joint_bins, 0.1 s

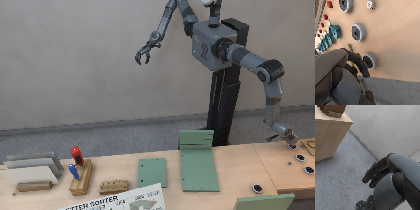R joints 8 132 -50 139 -12 -17 130, 437 -339 299, 13 1 -99, 99 0 13, 37, tips 17 20 124, 26 73 125, 6 73 125, -15 73 121. L joints 11 101 -117 100 98 -28 85, -163 561 71, -49 -65 -58, 49 -75 44, 14, tips 17 -25 108, 26 -68 109, 6 -44 74, -13 -41 67. Torso joints 755. Base. Camera 827 1133 1084, -24 -74 -63, -93 36 -6

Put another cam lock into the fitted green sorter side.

128 128 128 128 128 128 128 98 128 128 128 128 128 128 128 128 128 128 128 128 127 128 130 121 136 131 142 36 128 128 128 128 128 128 128 128 128 128 128 128 128 128 128 128
